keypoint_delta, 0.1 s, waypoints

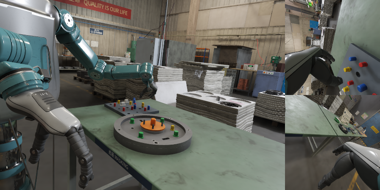R -131 205 289, 0 100 0, 94 0 -34, 96, tips 15 -12 123, 21 106 124, 4 106 125. L 43 243 1099, -38 80 47, -77 0 -63, 60, tips 15 -9 124, 23 -83 126, 6 -84 126. Base. Camera 342, 2 21 98, 100 -9 0

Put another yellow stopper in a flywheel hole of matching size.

R500499500 L484495513537518502511518470t500489500i500511500m500512500 B500500500
